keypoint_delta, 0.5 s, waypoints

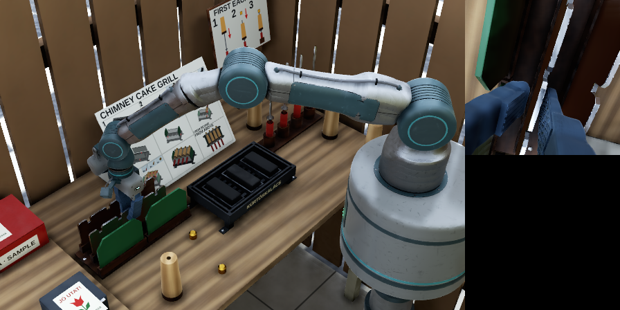R -287 1228 1207, 0 100 0, -73 0 69, 16. Base. Camera 1325, 0 65 76, 100 0 0

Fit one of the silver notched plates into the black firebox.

R502503498487500512511500490 B500500500
